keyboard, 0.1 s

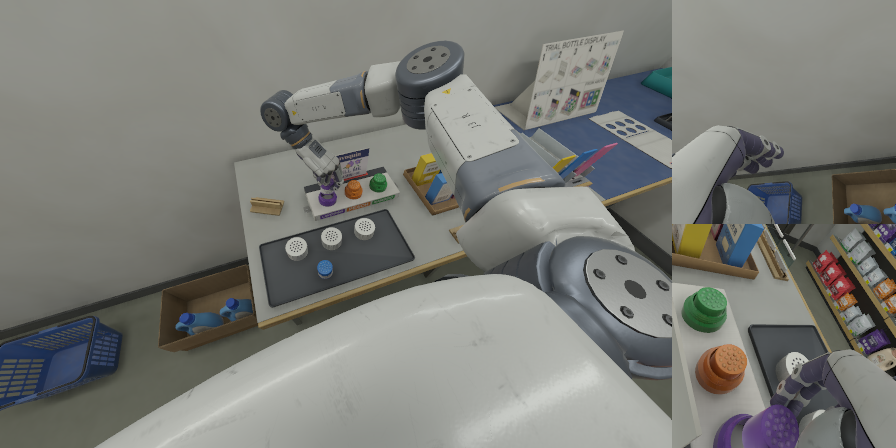R -28 488 465, 0 100 0, 88 0 -47, 32, tips 15 23 124, 24 71 126, 6 71 125, -10 42 56, -22 41 51. L -437 150 128, 0 100 0, 73 0 -68, 96, tips 15 12 123, 21 -106 124, 4 -106 125, -13 -107 122, -28 -104 102. Base. Head -26 57. Camera 600, 0 84 54, 100 0 0

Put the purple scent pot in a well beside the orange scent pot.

R> f3 x15
